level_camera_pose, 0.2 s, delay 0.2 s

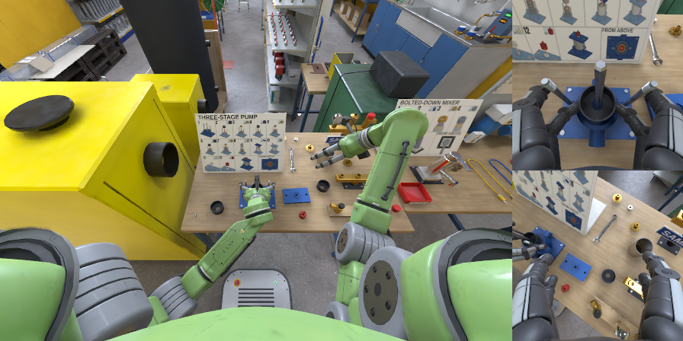R 280 492 425, -29 87 41, 81 0 58, 126, tips 18 -74 147, 18 74 147, -18 74 147, -18 -74 147. L 4 661 370, 0 67 74, 100 1 0, 126, tips 18 74 146, 18 -72 146, -18 -34 147, -18 34 147. Base. Head 0 55. Camera 756, 0 82 57, 100 0 0
R570623356471587541581500558126t500500500i500500500m500500500r500500500 L501665342500567574600501500126t500500500i500500500m500500500r500500500 B500500500 E500500

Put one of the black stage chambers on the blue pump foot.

L501666342500567574600500500126m500509499r500491499
